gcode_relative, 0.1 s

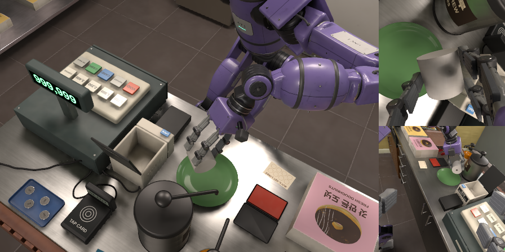R 292 -139 386, 34 81 -48, 93 -35 8, 128. L 567 273 146, 51 -11 -85, 77 -38 51, 64. Camera 961 549 934, -44 -38 -81, -70 71 5

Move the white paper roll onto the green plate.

T1 G91 G1 X0.0 Y0.0 Z0.0 A0.0 B0.0 C0.0 S128.0
T2 G91 G1 X-3.8 Y6.7 Z-13.7 A-0.7 B-0.8 C2.2 S55.7
